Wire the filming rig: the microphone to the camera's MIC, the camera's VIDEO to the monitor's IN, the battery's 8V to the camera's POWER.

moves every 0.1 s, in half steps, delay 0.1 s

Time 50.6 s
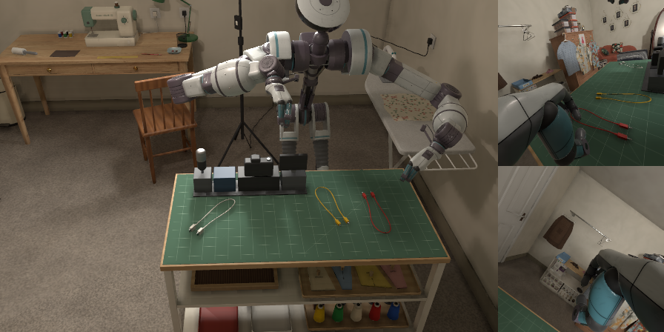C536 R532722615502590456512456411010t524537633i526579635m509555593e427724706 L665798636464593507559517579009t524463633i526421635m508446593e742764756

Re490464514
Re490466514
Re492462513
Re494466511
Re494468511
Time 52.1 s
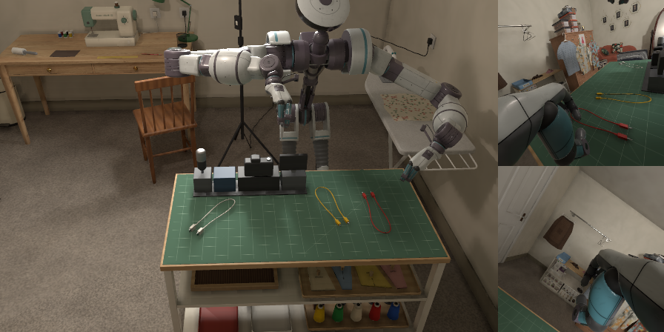C536 R532722615502590456512456411010t524537633i526579635m509555593e423697714 L665798636464593507559517579009t524463633i526421635m508446593e742764756

Re501468510
Re501468510
Re505462509
Re503466510
Re505464509
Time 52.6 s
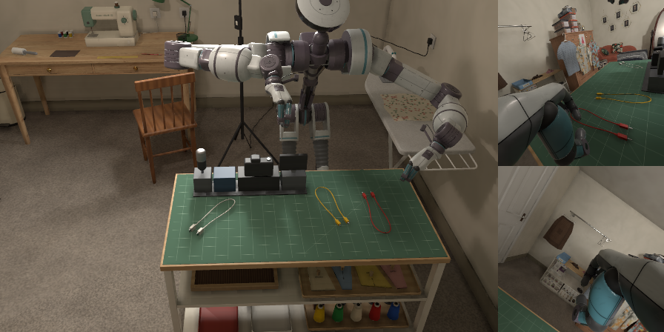C536 R532722615502590456512456411010t524537633i526579635m509555593e424689716 L665798636464593507559517579009t524463633i526421635m508446593e742764756

Re506460511
Re508460511
Re508462511
Re508462511
hold
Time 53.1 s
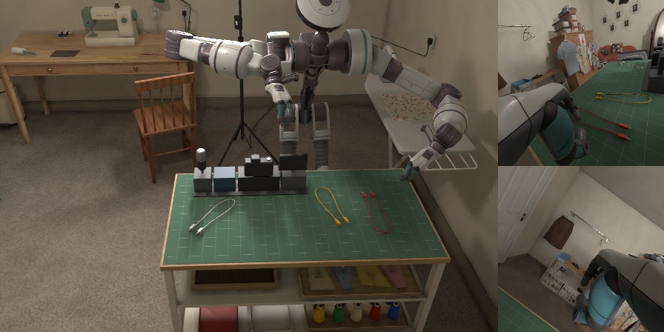C536 R532722615502590456512456411010t524537633i526579635m509555593e425680719 L665798636464593507559517579009t524463633i526421635m508446593e742764756

hold
hold
hold
R512500510500508502500e511492482 L494500501502504500500
R525500520503516504500e525484462 L488500502502506500500
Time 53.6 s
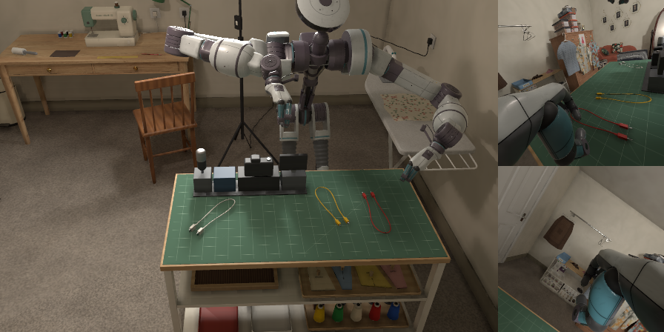C536 R532722615502590456512456411010t524537633i526579635m509555593e426677720 L665798636464593507559517579009t524463633i526421635m508446593e742764756

R539500531505522507500e542472443 L482502503504508501500
R546502536507528509500e556464429 L478502503504510501500
R553500543507534509500e576452416 L474500502506512501500
R558500548509536509500 L472498502506514501500
R562500549509538509500 L470502502507514503500
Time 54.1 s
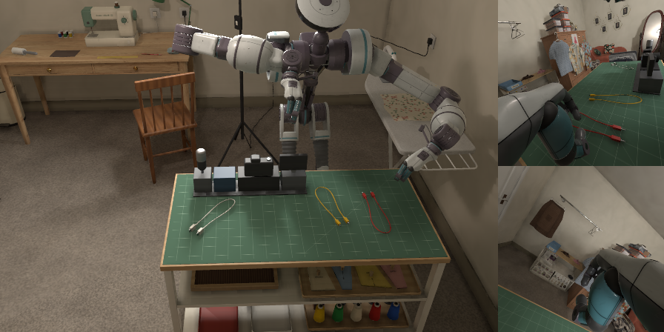C536 R540722623490591461496460408010t524537633i526579635m509555593e437670706 L661798637465593513565514574009t524463633i526421635m508446593e739766751

R562500549510538511500 L470502504507514503500
R562500549512538510500 L470500504506512501500
R560500550513538508500 L470500504506512501500
R556504546513540508500e627448444 L468500505506514501500
R551508543513540506500e622458453 L468500505506514501500
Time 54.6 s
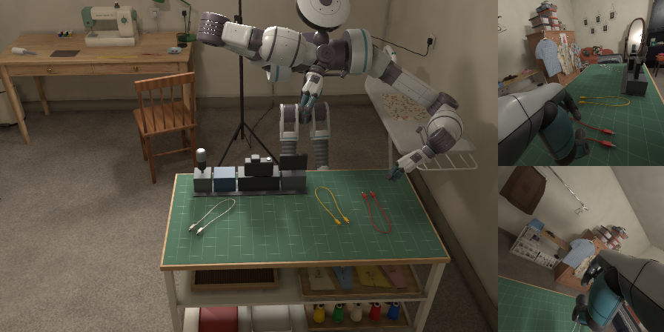C536 R556722638472593477466468412010t524537633i526579635m509555593e466654687 L652798638466591523574511566009t524463633i526421635m508446593e735770744

R548514537513538506500e616456466 L468500505506514501500
R544522534513538504500e612456479 L470502504506512501500
R537528529513538504500e608454490 L474504502506512501500
R530536524515538504500e598464493 L476510504506514499500
R523544517514538502500e586478491 L480510501506514499500
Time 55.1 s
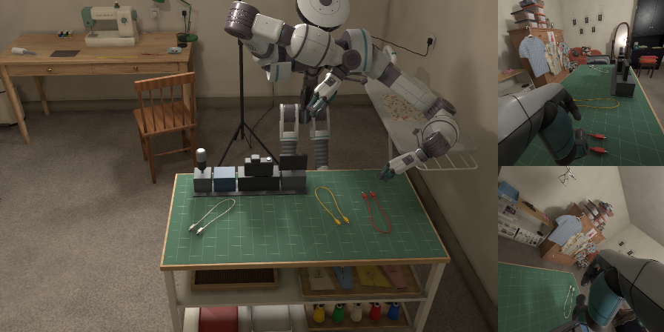C536 R565727646465593495442474423010t524537633i526579635m509555593e494643680 L645799640468589531581508559009t524463633i526421635m508446593e730774736

R514554510514538500500e566502480 L482516501508514499500
R507562503512538500500 L486520500508512501500
R502568498512538498500 L488522498506514501500
R499574496514538498500e529540465 L492526499506514499500
R499574496514536498500e537522478 L494526499506514499500
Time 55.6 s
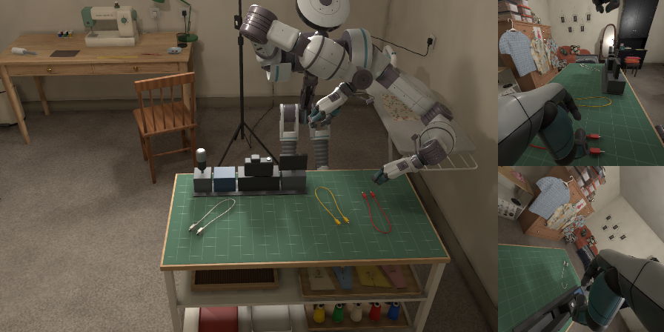C536 R569741650466593517419481444010t524537633i526579635m509555593e509645674 L641803641472587540587506549009t524463633i526421635m508446593e725777729

R499574496512536496500e533524479 L498528498506512499500
R500574498509538495500e516540471 L500530498506512499500
R495576497509538495500e501556465 L500534498508514497500
R493576495511536494500e491558467 L495534497508514497500
R493580495511536492500e489564467 L495534497506514497500
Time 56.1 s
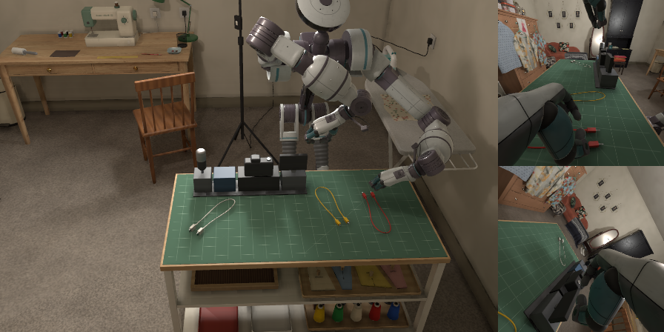C536 R569760650478591536405488472010t524537633i526579635m509555593e515654666 L641810641478585548592502538009t524463633i526421635m508446593e720779724

R495584497509534493500e489564469 L498534498504512499500
R498586500505520495500 L500536500504508499500
R500582502 L502534502
R502570502e499554478 L500530502
R500556500498500500500e501548482 L500524502
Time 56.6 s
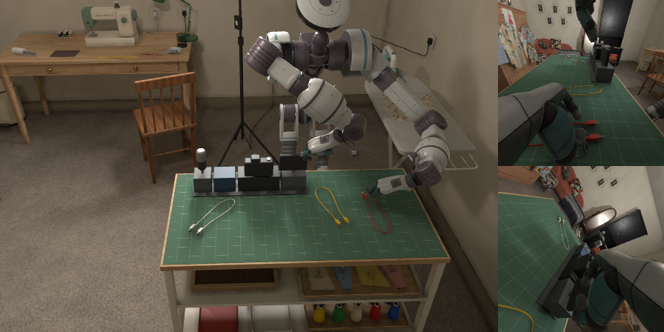C536 R569783650490588546400493493010t524537633i526579635m509555593e514670659 L641820640483583553595500531009t524463633i526421635m508446593e716782720

R500540500 L498516498
R500528500 L498512498
hold
R500504500
hold
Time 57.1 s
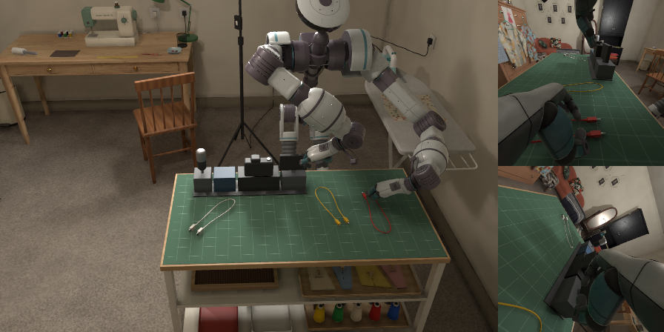C536 R569790650491589545400493493010t524537633i526579635m509555593e515678656 L641824640483583553595500531009t524463633i526421635m508446593e715783720

hold
L501508520
L500516540500498500500
L501522548
L500522542
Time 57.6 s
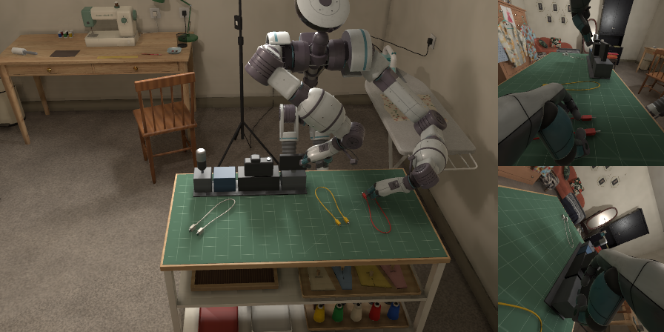C536 R569791650491589545400493493010t524537633i526579635m509555593e515678656 L641826645483583553595500531009t524463633i526421635m508446593e717784724

L501526530e512500525
L498530516
L501520506500502500500
L505512503500506500500
L510504500500508500500
